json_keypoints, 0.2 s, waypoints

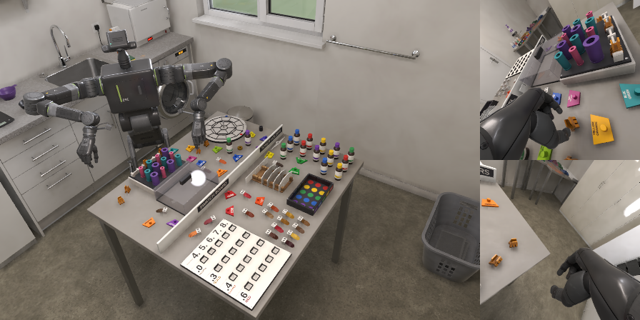R 483 -229 157, 0 0 -100, 88 -48 0, 12, tips 15 28 124, 15 66 126, 6 44 74, -10 40 66, -21 39 60. L 365 303 60, 0 0 -100, -96 30 0, 19, tips 15 -23 124, 15 -70 126, 6 -43 74, -10 -40 66, -22 -39 60. Base. Camera 2068 181 1313, -76 16 -63, 25 97 -6
{"right": {"points": [482.8, -229.1, 277.4, 469.0, -221.6, 157.3, 497.2, -237.1, 157.4], "thumb": [15.2, 27.7, 124.1], "index": [14.9, 66.1, 125.5], "middle": [6.4, 43.7, 74.1], "ring": [-9.8, 40.3, 66.1], "little": [-21.4, 39.0, 59.6]}, "left": {"points": [365.1, 303.8, 179.6, 346.0, 309.2, 59.6, 383.3, 297.7, 59.5], "thumb": [15.2, -22.9, 124.3], "index": [15.1, -70.4, 125.6], "middle": [6.4, -43.5, 74.0], "ring": [-9.8, -39.9, 65.9], "little": [-21.6, -38.7, 59.8]}, "base": [0.0, 0.0, 0.000]}

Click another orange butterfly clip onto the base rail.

{"right": {"points": [482.9, -229.3, 277.4, 469.1, -221.7, 157.3, 497.1, -237.1, 157.4], "thumb": [15.3, 28.1, 124.9], "index": [14.7, 65.8, 125.5], "middle": [6.3, 43.1, 74.3], "ring": [-9.9, 40.2, 65.4], "little": [-20.7, 39.1, 58.9]}, "left": {"points": [363.9, 302.0, 172.2, 347.0, 306.4, 52.2, 379.8, 296.7, 52.1], "thumb": [15.2, -27.4, 124.3], "index": [15.1, -65.9, 125.6], "middle": [6.4, -43.5, 73.8], "ring": [-9.8, -39.9, 65.8], "little": [-21.4, -38.7, 59.8]}, "base": [-0.1, 0.0, 0.000]}
